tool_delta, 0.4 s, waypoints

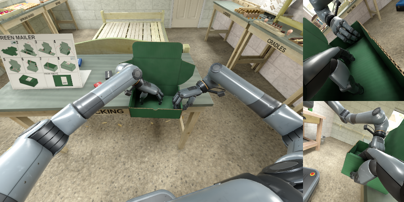R 146 495 388, -28 90 -33, -96 -29 2, 5, tips 15 42 121, 25 64 124, 6 62 123, -14 61 119. L -3 507 449, 1 100 2, -99 1 -11, 80, tips 15 2 123, 28 -95 125, 6 -95 124, -17 -95 121. Base. Head -15 48. Camera 1304, 0 74 67, 100 0 0

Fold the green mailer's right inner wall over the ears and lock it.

R494493511506522504495t506521490i499488496m500495498r500500500 L501504517500502500498t502499500i500501501m500501501r500500500 B500500500
